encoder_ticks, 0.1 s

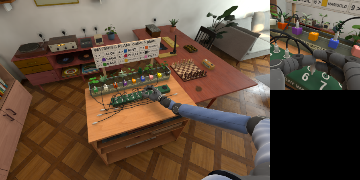R joints 34 49 -73 91 18 -4 138, 890 -215 108, 84 49 -22, 53 -84 14, 0, tips 0 -12 159, 15 5 159, -15 11 161. Torso joints 905. Base. Camera 136 -20 921, 68 -9 -73, -14 -99 0
2437,2606,1216,3081,2256,2002,3618,0,0,-12,159,15,5,159,-15,11,161,905,0,0,2048

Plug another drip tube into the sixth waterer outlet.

2419,2561,1233,3017,2302,2073,3655,0,0,3,149,15,-6,152,-15,-4,153,905,0,0,2048
